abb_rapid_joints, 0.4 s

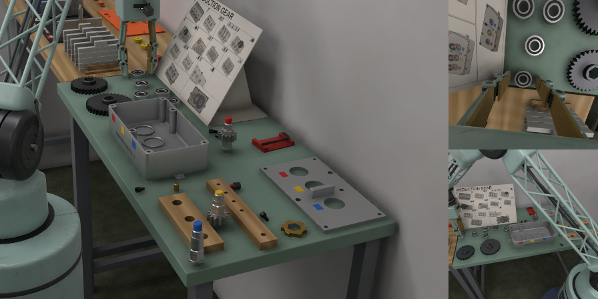R joints 37 44 85 0 51 -37, 735 -522 32, 0 0 -100, 0 100 0, 69. Torso joints 26. Base. Camera -1310 152 869, 80 -39 -46, -41 -91 5
MoveAbsJ [36.5,44.0,84.9,0.0,51.2,-36.8], vmax, fine, tool0;
g_MoveTo 69.4;
Set_torso [26.0];
Set_base [0.0,0.0,0.0];

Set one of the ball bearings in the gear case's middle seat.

g_MoveTo 6.8;
Set_base [0.1,0.0,0.0];
